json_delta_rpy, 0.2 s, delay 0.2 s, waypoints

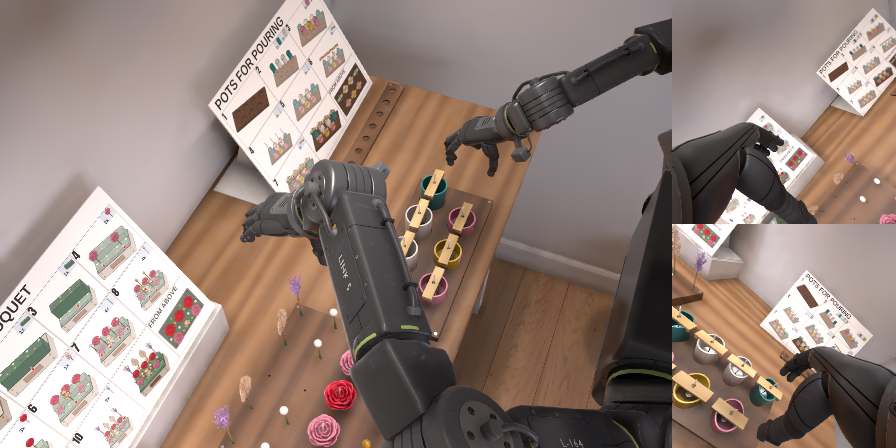R 405 -294 983, 0 2 -100, 100 -4 0, 61, tips 13 3 105, 20 76 105, 5 76 105, -8 34 55, -18 33 50. L 541 118 1212, 0 0 -100, -99 17 0, 81, tips 13 10 103, 18 -89 104, 3 -90 105, -11 -90 102, -24 -88 86. Base. Camera 239 580 1993, 27 -53 -81, -91 -41 -4

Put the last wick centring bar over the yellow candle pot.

{"done": true}
